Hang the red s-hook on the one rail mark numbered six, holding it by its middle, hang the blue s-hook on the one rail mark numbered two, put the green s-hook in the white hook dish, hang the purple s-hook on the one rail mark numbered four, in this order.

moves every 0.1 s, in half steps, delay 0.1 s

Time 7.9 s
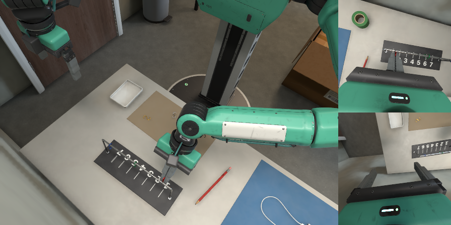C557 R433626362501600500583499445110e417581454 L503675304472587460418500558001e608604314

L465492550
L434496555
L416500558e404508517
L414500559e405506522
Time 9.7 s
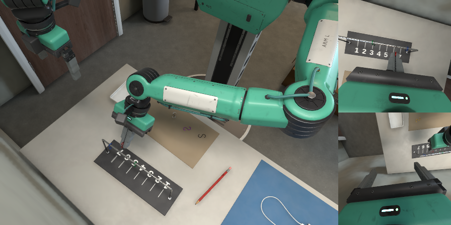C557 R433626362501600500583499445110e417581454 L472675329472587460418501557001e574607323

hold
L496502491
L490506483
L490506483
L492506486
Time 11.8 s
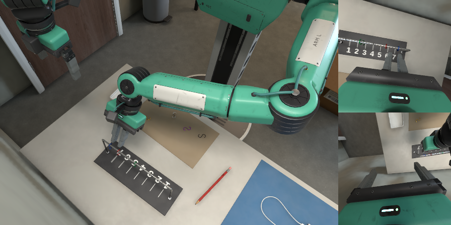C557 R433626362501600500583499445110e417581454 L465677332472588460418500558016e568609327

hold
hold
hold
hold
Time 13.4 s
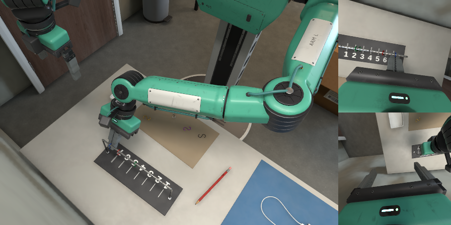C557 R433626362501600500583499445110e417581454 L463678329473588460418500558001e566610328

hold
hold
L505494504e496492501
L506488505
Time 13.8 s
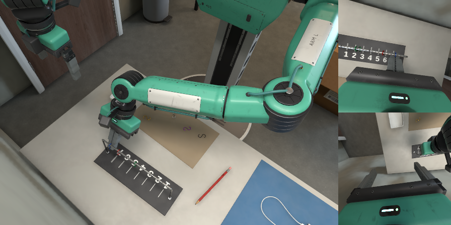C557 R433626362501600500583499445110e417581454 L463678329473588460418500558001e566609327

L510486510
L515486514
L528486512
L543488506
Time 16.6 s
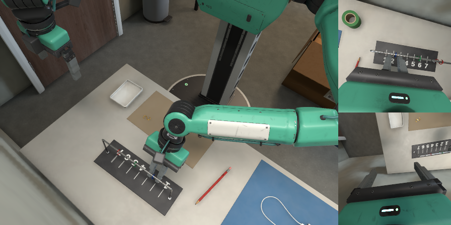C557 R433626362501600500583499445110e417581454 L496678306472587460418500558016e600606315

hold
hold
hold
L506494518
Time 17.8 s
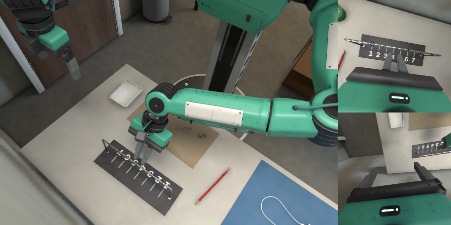C557 R433626362501600500583499445110e417581454 L485677319473587460418501557016e588606318

hold
hold
hold
hold
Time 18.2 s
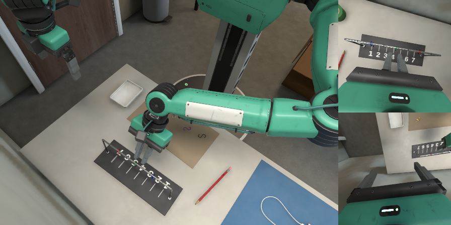C557 R433626362501600500583499445110e417581454 L485677319472587460418500558016e588606318

hold
hold
hold
hold
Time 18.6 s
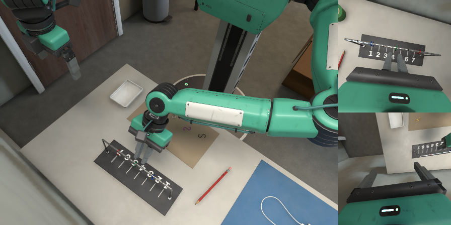C557 R433626362501600500583499445110e417581454 L485677319472587460418500558016e588606318

hold
hold
hold
L498500494
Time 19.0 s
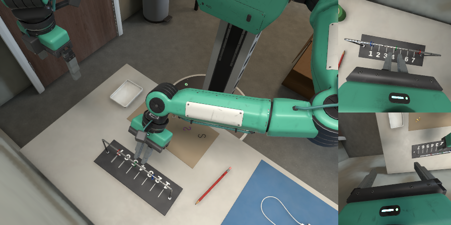C557 R433626362501600500583499445110e417581454 L485677319472587460418500558016e588606318

L492502486
L490502483
L491502484
hold
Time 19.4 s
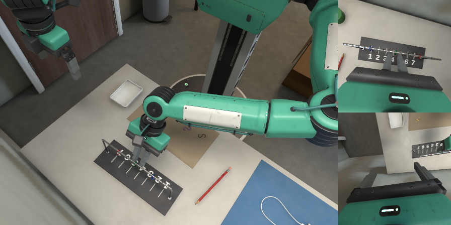C557 R433626362501600500583499445110e417581454 L483678315472588460418501558016e586607318

hold
hold
L502498499500500500484
hold
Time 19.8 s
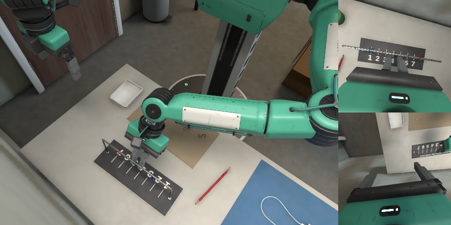C557 R433626362501600500583499445110e417581454 L482678315472588460418501558006e586607318

L501498502
hold
hold
hold
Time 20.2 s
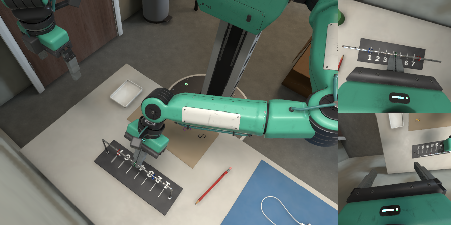C557 R433626362501600500583499445110e417581454 L482678315473588460418501558001e586607318

hold
hold
hold
hold
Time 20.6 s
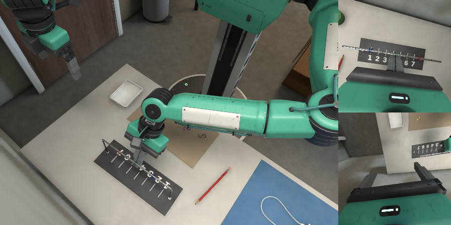C557 R433626362501600500583499445110e417581454 L482678315473588460418501558001e586607318

hold
hold
hold
hold
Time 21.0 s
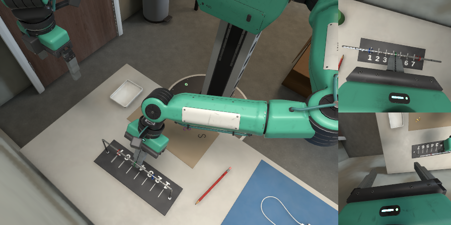C557 R433626362501600500583499445110e417581454 L482678315473588460418501558001e586607318

hold
hold
hold
hold
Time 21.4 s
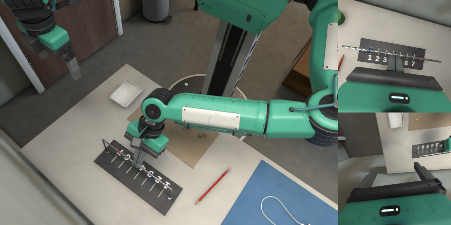C557 R433626362501600500583499445110e417581454 L482678315473588460418501558001e586607318

hold
hold
hold
hold
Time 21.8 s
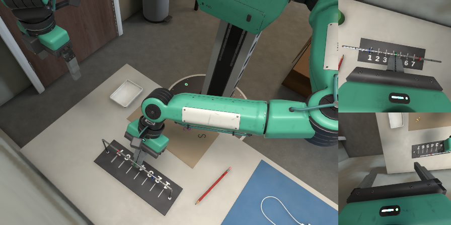C557 R433626362501600500583499445110e417581454 L482678315473588460418501558001e586607318

hold
hold
hold
L504492502
L506488505
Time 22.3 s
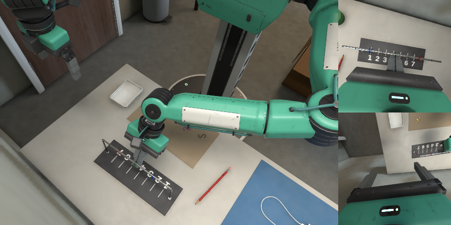C557 R433626362501600500583499445110e417581454 L482678315473588460418501558001e586607318

L510486510
L514486520
L520484535500502500500
L521486549500508497500
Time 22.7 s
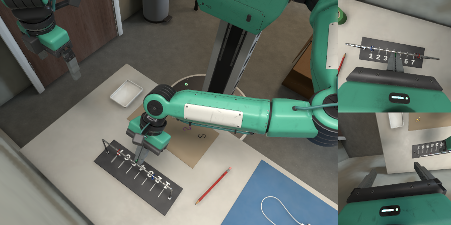C557 R433626362501600500583499445110e417581454 L484675318472588460418501558001e588606318

L509494560504518492500
L495504568506528488500
L485508572505532487500e465496510
L482510574505534487500e458494513
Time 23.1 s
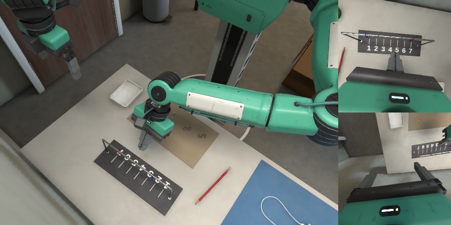C557 R433626362501600500583499445110e417581454 L485675331472590467428503569001e585605318

L482508574507534485500
L485510575506534484500
L486510574506534484500
L485510572507534485500
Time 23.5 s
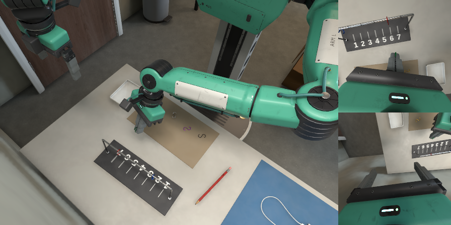C557 R433626362501600500583499445110e417581454 L481677346476594477448508585001e576604322

L484508573508534487500
L484508573505534487500
L485510575505534487500
L486510574507534485500
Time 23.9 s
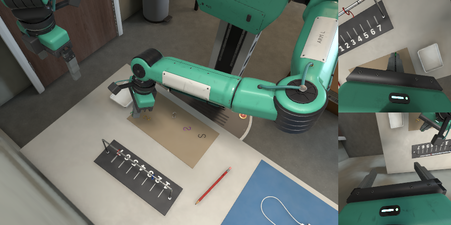C557 R433626362501600500583499445110e417581454 L477680362481597486472508596001e566605327

L485508572507534485500
L485508572507534485500
L485510575507534485500
L485510575505534487500
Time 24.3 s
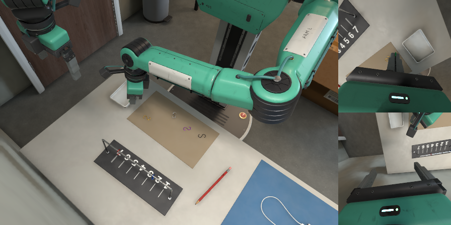C557 R433626362501600500583499445110e417581454 L474682377490599495497505600001e556607334

L486510569505532487500
L487514564506530488500
L493524545504520492500
L499534526502512496500
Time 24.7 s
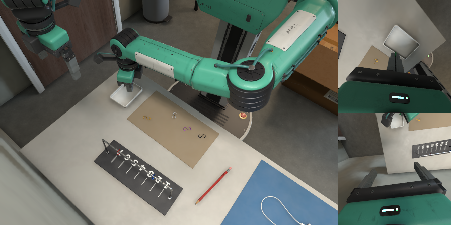C557 R433626362501600500583499445110e417581454 L470685391499600500520501598001e547610342

L501524509
hold
hold
hold
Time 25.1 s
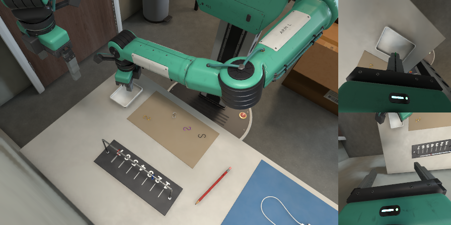C557 R433626362501600500583499445110e417581453 L470689393500600500523500597001e546612344

L502516499
L502532499
L503540500
L503534500500500500515
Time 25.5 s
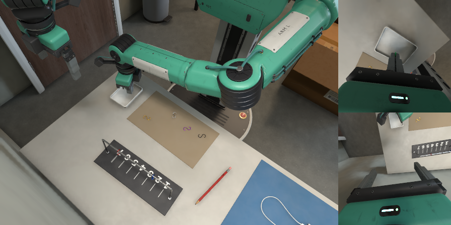C557 R433626362501600500583499445110e417581454 L470694393500600500523500597001e546614344

L503520500
L503506500
hold
hold
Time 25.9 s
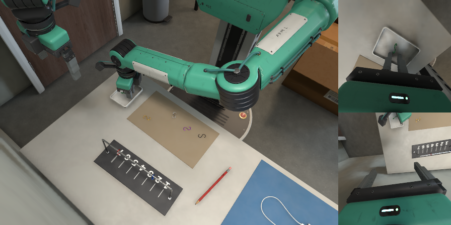C557 R433626362501600500583499445110e417581454 L470698393500600500523500597016e546617345

hold
L503472500
L508450497500504500519
L527452483500516500500
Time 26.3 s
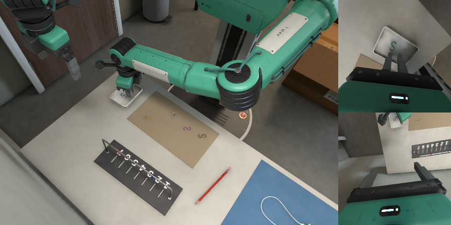C557 R433626362501600500583499445110e417581454 L470693393500600500524500597024e546614344

L549470469500530500500
L564484462500538500500
L565494461500540500500
L565498461500540500500
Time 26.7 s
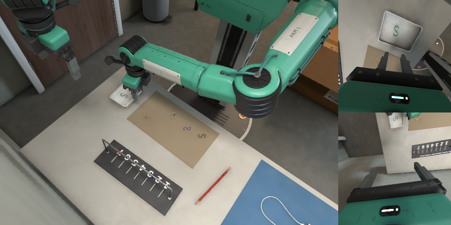C557 R433626362501600500583499445110e417581453 L482689385500600500547500588035e556610334

L565500461500538500500e555486460
L564500459500538500500e558484461
L564498459500540500500e556484465
L565498461500540500500e558488468
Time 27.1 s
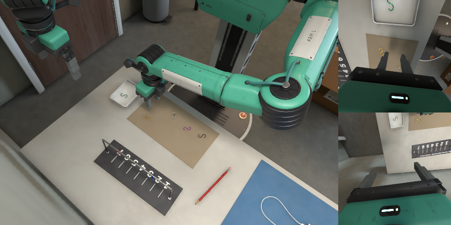C557 R433626362501600500583499445110e417582454 L495689376500600500571500571035e568606326

L565498461500538500500e559484470
L565500461500538500500
L564500459499540498500
L564498459499540498500
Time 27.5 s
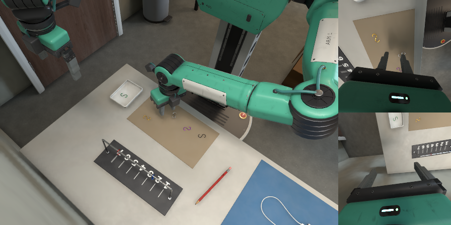C557 R433626362501600500583499445110e417582454 L507689369499600500586501551035e578603321

L565498461500540500500
L564500462502538499500
L558504464500534500500
L541520475499524498500
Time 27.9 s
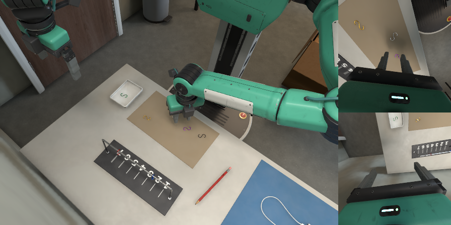C557 R433626362501600500583499445110e417581454 L521690359500600500598500521035e595600315

L525532487499514498500
L509524496500506500500
L503508498500502500500
hold
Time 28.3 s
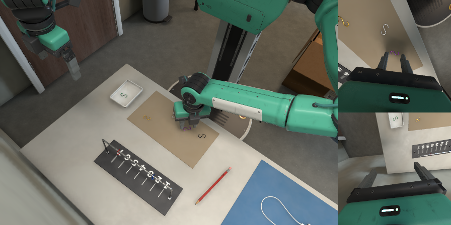C557 R433626362501600500583499445110e417581454 L524694357500600500599500515035e598602315

hold
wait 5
L501508502
L501516502
L504520502500498500500
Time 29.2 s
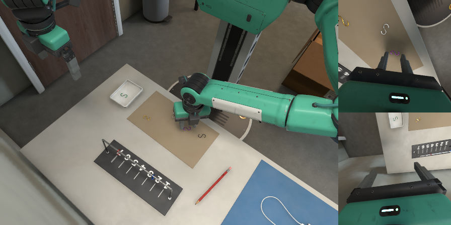C557 R433626362501600500583499445110e417581454 L524695357500600500599500515035e597603315

L504518502
L501514502
L501510502
hold
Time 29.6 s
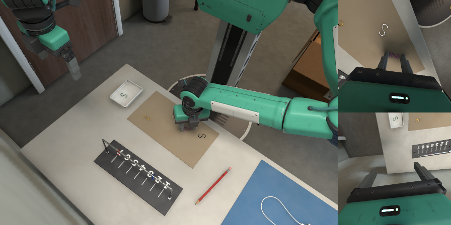C557 R433626362501600500583499445110e417581454 L524699358500600500599500515035e597605315

L503502500500500500497
hold
L503504500500500500497
hold
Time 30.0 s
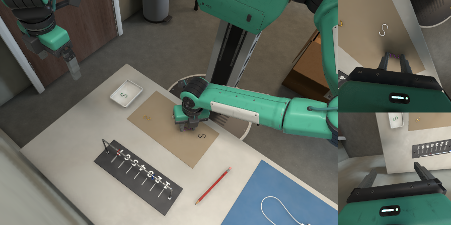C557 R433626362501600500583499445110e417581454 L524699358500600500599500515029e597605315

L501502502500500500497
hold
L501502502500500500497
hold
hold
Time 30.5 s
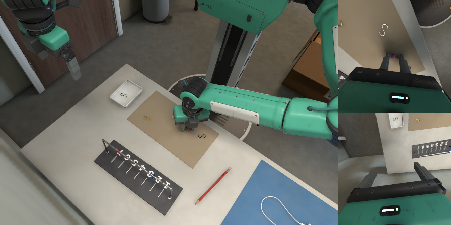C557 R433626362501600500583499445110e417581454 L524699358500600500599500515026e597605315

L503502500500500500496
L503502500500500500508
hold
hold
hold
hold
L503498500
hold
hold
hold
L501498502500500500510
L501498502500500500508
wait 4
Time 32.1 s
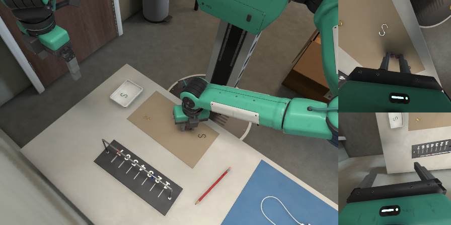C557 R433626362501600500583499445110e417581454 L524699358500600500599499515035e597605315

hold
hold
L501500502500500500497
L501500502500500500496
L503498500500500500497
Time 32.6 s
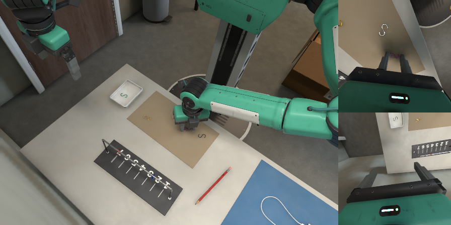C557 R433626362501600500583499445110e417581454 L524699358500600500599499515031e597605315

L503498500
L500498500500500500497
L500500500
hold
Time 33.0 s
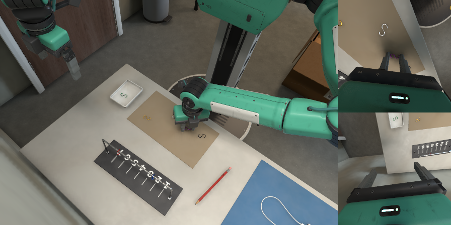C557 R433626362501600500583499445110e417581454 L524699358501600500599499515027e597605315

hold
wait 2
L500478500500500503500
L497458495499500506500
L480446480502500516500
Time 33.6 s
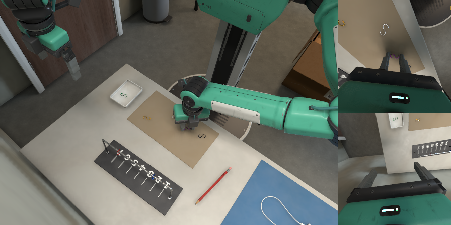C557 R433626362501600500583499445110e417581454 L524696357499600500599501515027e598604315

L466446463504502526500
L456450453504502534500
L454458449507502537500
L451462449507502537500
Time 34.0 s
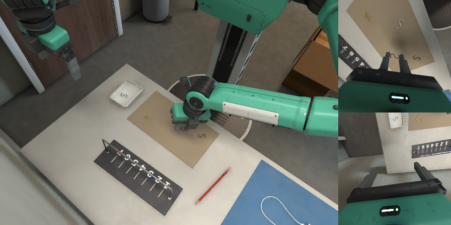C557 R433626362501600500583499445110e417581454 L515685348477597504596522515027e609601313

L451460449505502538500e543502499
L451458449505502538500
L451458449505502538500
L452462451505502538500
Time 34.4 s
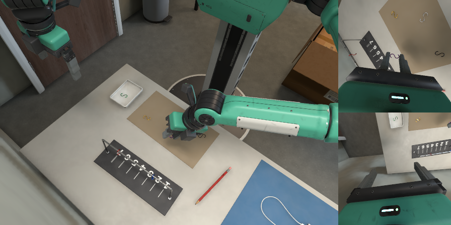C557 R433626362501600500583499445110e417582454 L505678338455589508589544515027e616601313

L452462451505502538500
L451460452507502537500
L451460452507502537500
L452466451504502536500
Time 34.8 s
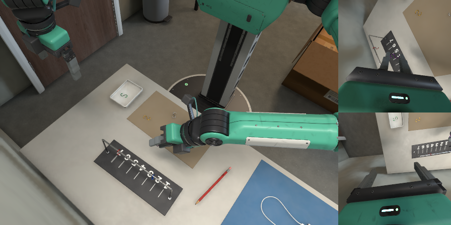C557 R434626362501600500583499445110e417581454 L493669326431571514572567516027e621607314

L455476451504502534500
L464496460504500522500
L475514471502500513500
L488514487
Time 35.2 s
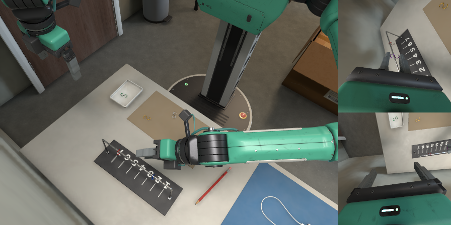C557 R433626362501600500583499445110e417581454 L485668317420558516560578518027e620616316

hold
L501498502
hold
hold
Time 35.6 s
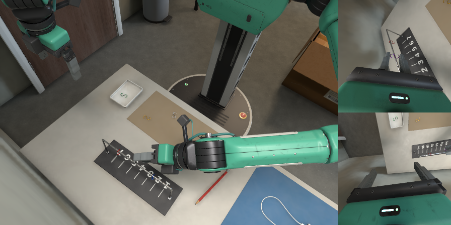C557 R434626362501600500583499445110e417581454 L484669317419557516559579518027e620618316

hold
L499510496
L497520492
L496520491e485512503
L497516492
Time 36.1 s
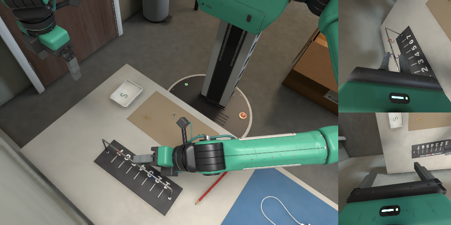C557 R433626362501600500583499445110e417581454 L484671316420557516559579518027e619619316

L498512494
L499512498500500500513
L500504500
hold
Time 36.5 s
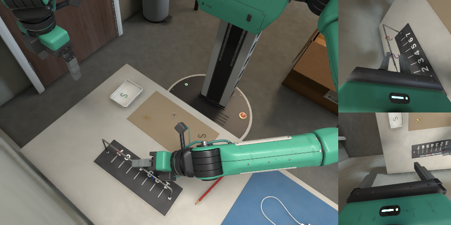C557 R433626362501600500583499445110e417581454 L483675314420557516559579518040e617621317

hold
hold
hold
hold
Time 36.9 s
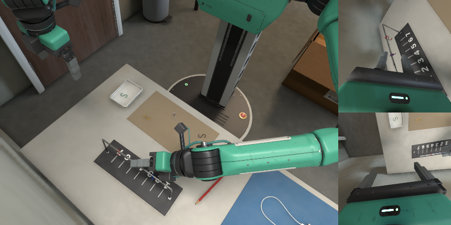C557 R433626362501600500583499445110e417581454 L483675314420557516559579518040e617621317

L516484501
L530468501
L536444502
L531424505
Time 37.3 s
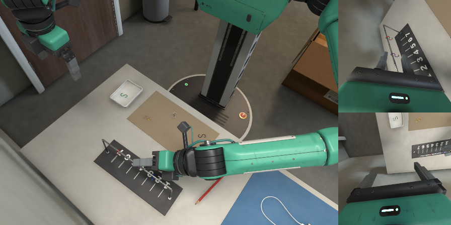C557 R433626362501600500583499445110e417581454 L486672314420557516559578518040e621619316

L526410506
L522410506
L517426507
L512446506
